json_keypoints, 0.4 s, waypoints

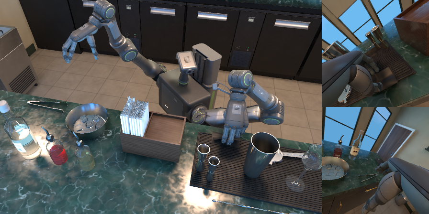R 636 -38 1315, 23 10 -97, 97 2 24, 114, tips 18 -13 147, 25 124 148, 5 125 149, -15 125 145, -33 123 122. L 259 581 1143, 5 5 -100, -67 -74 -6, 36, tips 18 -29 148, 28 -82 149, 8 -82 149, -12 -48 78, -26 -47 69. Camera 843 995 1958, -38 -61 -70, -85 53 0
{"right": {"points": [608.1, -50.8, 1431.3, 571.1, -39.7, 1299.3, 701.4, -36.9, 1331.3], "thumb": [17.8, -12.7, 147.0], "index": [25.1, 124.1, 148.4], "middle": [4.7, 124.6, 149.1], "ring": [-14.9, 125.1, 144.7], "little": [-33.4, 123.0, 122.4]}, "left": {"points": [253.2, 575.4, 1263.0, 240.1, 560.2, 1141.5, 277.3, 601.6, 1145.1], "thumb": [18.2, -28.8, 147.9], "index": [28.0, -82.3, 149.3], "middle": [7.7, -82.4, 148.7], "ring": [-11.7, -48.1, 78.2], "little": [-25.9, -46.7, 68.7]}}

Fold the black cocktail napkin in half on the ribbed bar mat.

{"right": {"points": [608.1, -50.8, 1431.2, 571.1, -39.8, 1299.2, 701.4, -36.9, 1331.2]}, "left": {"points": [257.1, 580.1, 1263.5, 243.9, 564.7, 1141.9, 281.5, 606.5, 1145.6], "thumb": [18.2, -28.8, 147.8], "index": [27.9, -83.0, 149.1], "middle": [7.7, -82.8, 148.7], "ring": [-11.7, -47.6, 78.6], "little": [-24.9, -46.7, 70.7]}}
